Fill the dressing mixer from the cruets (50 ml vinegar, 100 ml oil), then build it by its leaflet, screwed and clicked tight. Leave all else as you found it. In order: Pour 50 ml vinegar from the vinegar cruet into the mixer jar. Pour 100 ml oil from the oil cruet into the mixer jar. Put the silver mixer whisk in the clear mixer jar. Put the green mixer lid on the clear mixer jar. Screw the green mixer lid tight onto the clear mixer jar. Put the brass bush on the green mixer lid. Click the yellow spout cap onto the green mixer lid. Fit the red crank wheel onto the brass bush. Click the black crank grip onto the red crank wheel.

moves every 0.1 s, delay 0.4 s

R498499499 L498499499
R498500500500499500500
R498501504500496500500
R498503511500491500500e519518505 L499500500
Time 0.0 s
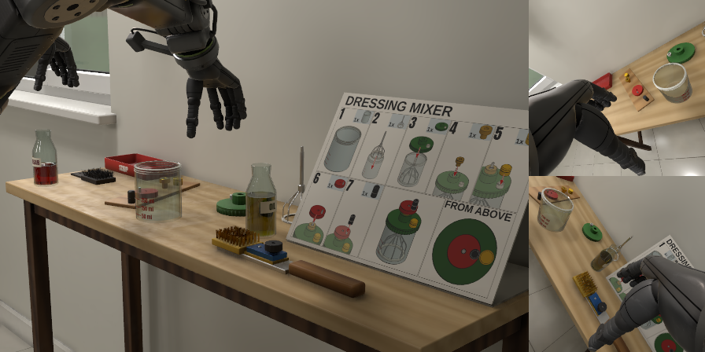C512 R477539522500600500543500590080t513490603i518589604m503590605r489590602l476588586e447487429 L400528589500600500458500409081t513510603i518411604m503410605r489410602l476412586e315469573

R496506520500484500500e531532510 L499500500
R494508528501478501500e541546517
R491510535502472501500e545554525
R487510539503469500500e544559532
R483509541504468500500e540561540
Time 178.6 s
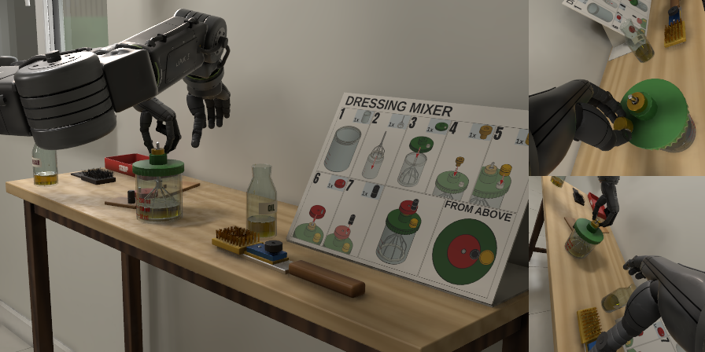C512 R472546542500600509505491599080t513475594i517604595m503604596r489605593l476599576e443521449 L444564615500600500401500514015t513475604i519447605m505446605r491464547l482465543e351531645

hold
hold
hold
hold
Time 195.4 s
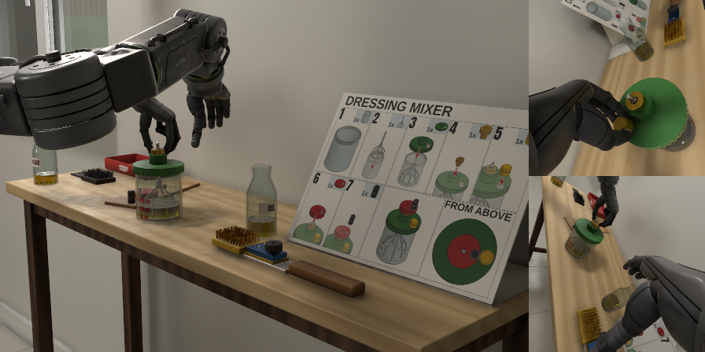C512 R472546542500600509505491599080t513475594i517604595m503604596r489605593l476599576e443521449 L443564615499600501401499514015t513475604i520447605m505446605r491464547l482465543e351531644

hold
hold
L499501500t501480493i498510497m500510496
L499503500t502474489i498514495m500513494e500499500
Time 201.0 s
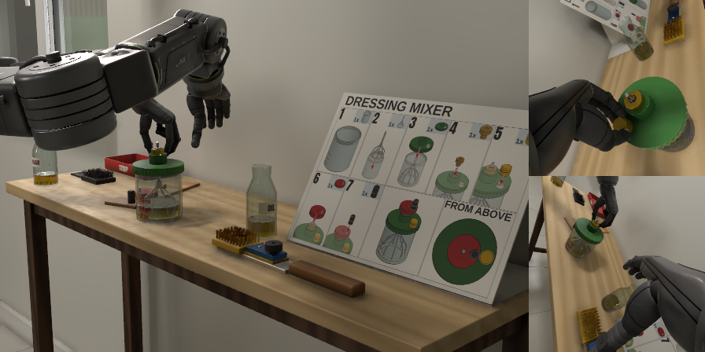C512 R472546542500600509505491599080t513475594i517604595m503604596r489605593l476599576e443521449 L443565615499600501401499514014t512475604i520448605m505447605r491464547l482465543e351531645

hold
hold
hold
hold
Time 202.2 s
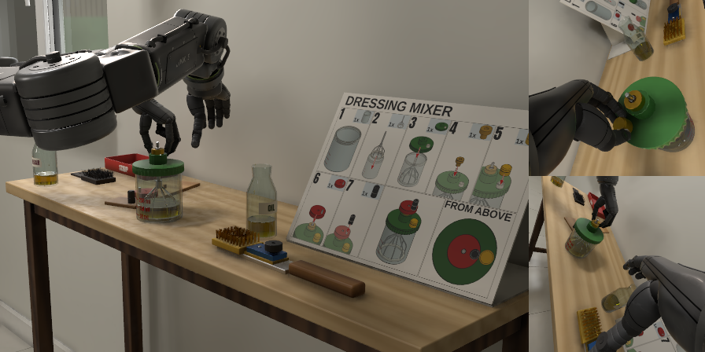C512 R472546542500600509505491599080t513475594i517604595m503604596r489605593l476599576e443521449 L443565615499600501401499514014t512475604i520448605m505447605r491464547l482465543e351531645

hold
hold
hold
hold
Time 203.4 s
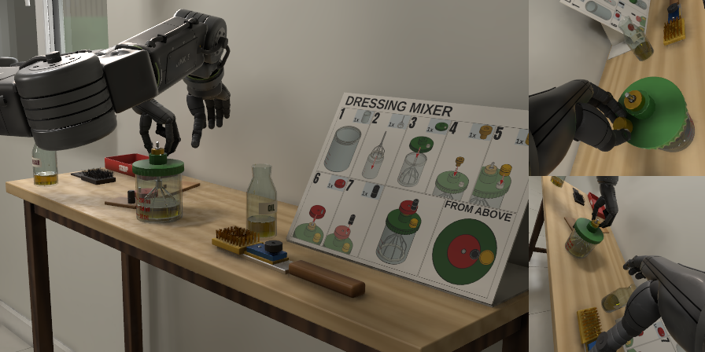C512 R472546542500600509505491599080t513475594i517604595m503604596r489605593l476599576e443521449 L443565615499600501401499514014t512475604i520448605m505447605r491464547l482465543e351531645

hold
hold
hold
hold
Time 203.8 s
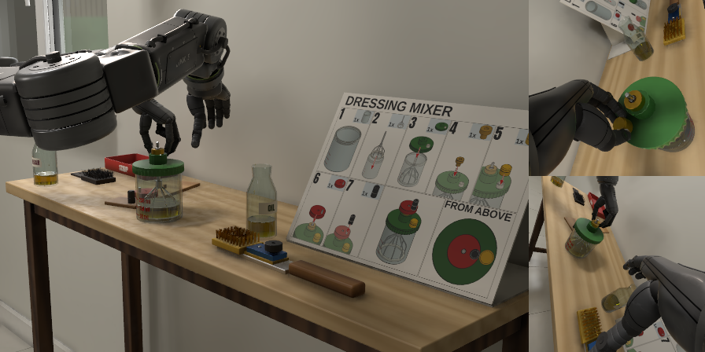C512 R472546542500600509505491599080t513475594i517604595m503604596r489605593l476599576e443521449 L443565615499600501401499514014t512475604i520448605m505447605r491464547l482465543e351531645

hold
hold
hold
hold
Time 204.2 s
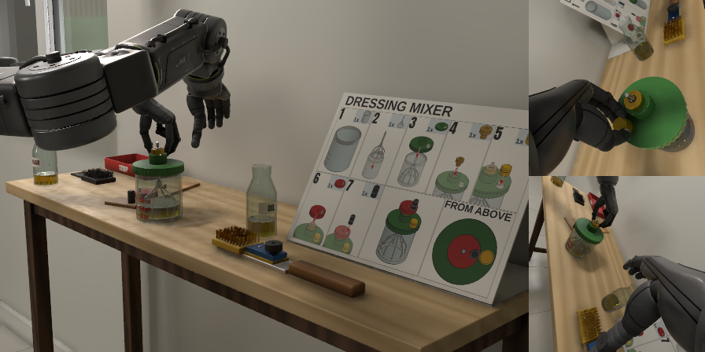C512 R472546542500600509505491599080t513475594i517604595m503604596r489605593l476599576e443521449 L443565615499600501401499514014t512475604i520448605m505447605r491464547l482465543e351531645

hold
L498500500
L498502500t501478492i498511496m500511495
Lt500492498i499504499m500504499
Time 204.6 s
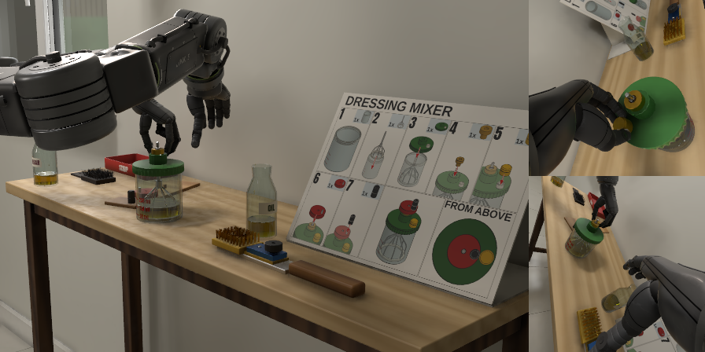C512 R472546542500600509505491599080t513475594i517604595m503604596r489605593l476599576e443521449 L443565615499600501401499514014t512475604i520448605m505447605r491464547l482465543e351531645

Lt500501500i500499500m500499500
Lt500501500i500499500m500499500
L499501500t500501500i500498500m500498500
Lt500502500i500498500m500498500
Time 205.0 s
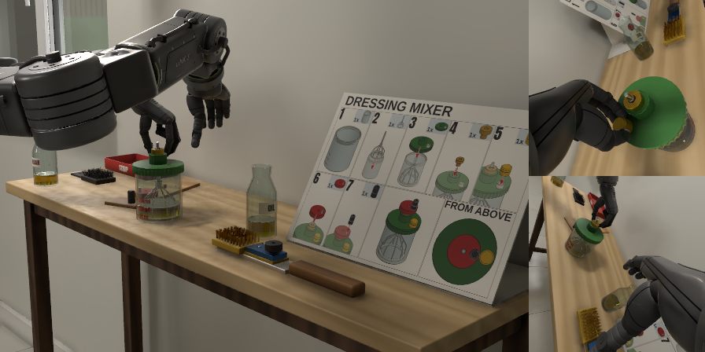C512 R472546542500600509505491599080t513475594i517604595m503604596r489605593l476599576e443521449 L443566615500600501401499514015t512475604i520448605m505447605r491464547l482465543e351531645

Lt501506500i500494500m500494500r500501501l500500501
Lt501508500i500493500m500493500l500501503
Lt501505500m500496500r500502505
Lt500501500r500501504l501502504
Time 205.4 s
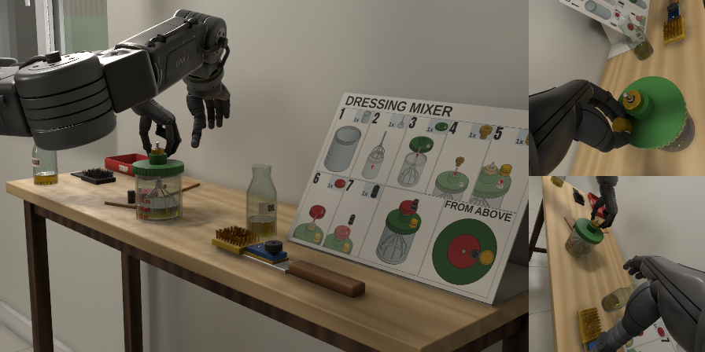C512 R472546542500600509505491599080t513475594i517604595m503604596r489605593l476599576e443521449 L443566615499600501401499514020t512478605i520446605m505444605r491464547l482465543e351531645

L498499500l500500503
Lr500500502
Ll500500501
Lr500500502l500500501
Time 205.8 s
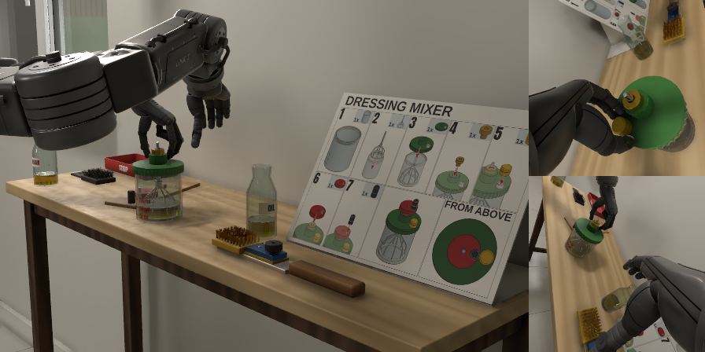C512 R472546542500600509505491599080t513475594i517604595m503604596r489605593l476599576e443521449 L443566615499600501401499514033t513484605i520439605m505438605r491466550l482466546e351531644

hold
Lr500500502l501500501
hold
hold
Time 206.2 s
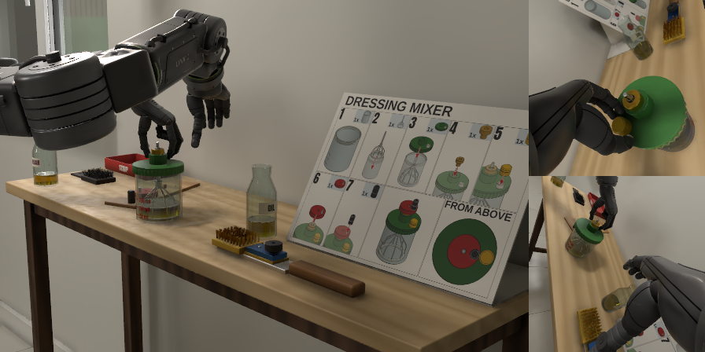C512 R472546542500600509505491599080t513475594i517604595m503604596r489605593l476599576e443521449 L443566615499600501401499514032t513483605i520439605m505439605r491466553l481466548e351531645

Lr500500501l500501501
hold
L498493500
L498485500t500501500i500499500m500499500
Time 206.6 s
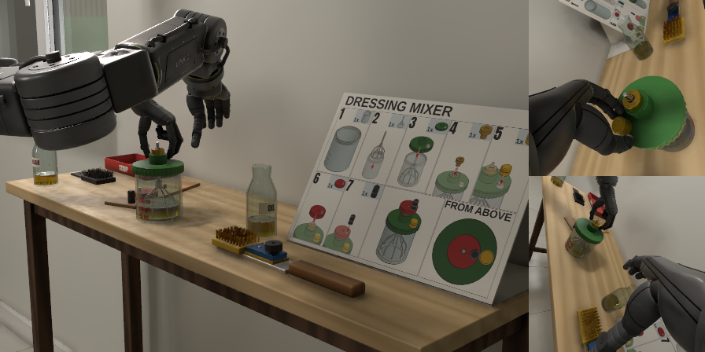C512 R472546542500600509505491599080t513475594i517604595m503604596r489605593l476599576e443521449 L443566615499600501401499514032t513483605i520439605m505439605r491466555l482467549e351531645

L497475504t500506500i500493500m500493500
L494469511500501501500t500512500i500488500m500488500
L488473527500504500500t500516500i500484500m500485500
L481484543500507500500t500512500i500489500
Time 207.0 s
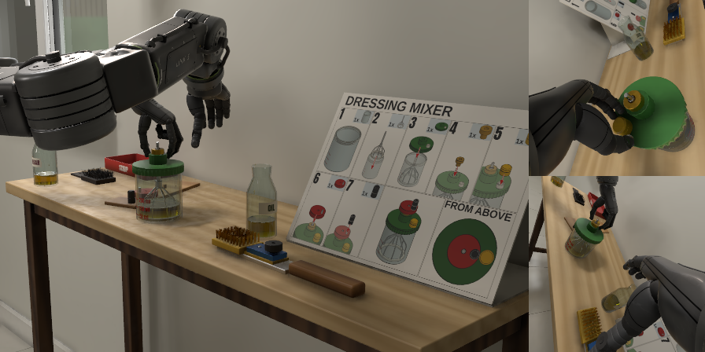C512 R472546542500600509505491599080t513475594i517604595m503604596r489605593l476599576e443521449 L443565615499600501401499514032t513483605i520439605m505439605r491466555l482467550e351531645

L477498554499509499500e473503513
L476509558499510499500
L479524550499508499500
L484540538500506500500
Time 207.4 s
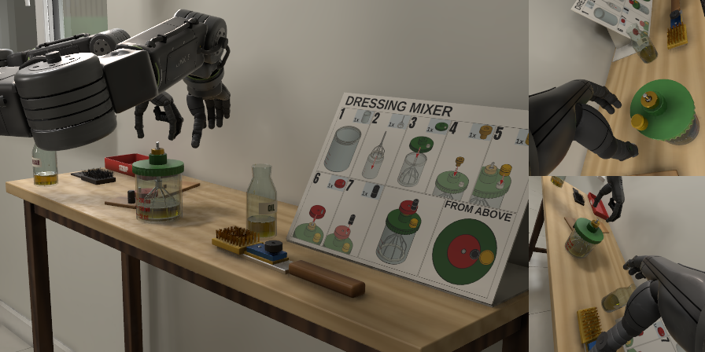C512 R472546542500600509505491599080t513475594i517604595m503604596r489605593l476599576e443521449 L440555623499600501402499518062t512498605i520423605m505424605r491466555l482467550e347527647

L488552525500504500500
L492556516
L495549509
L497538505501501500500
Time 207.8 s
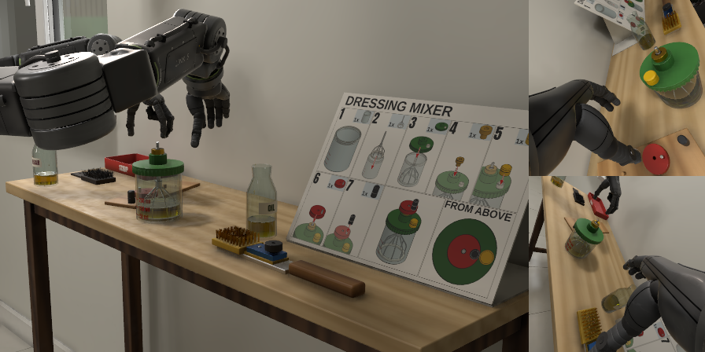C512 R472546542500600509505491599080t513475594i517604595m503604596r489605593l476599576e443521449 L433560639500600500404500527066t512500605i520422605m505422605r491466555l482467550e340530650

L498523501e500508498
hold
hold
hold
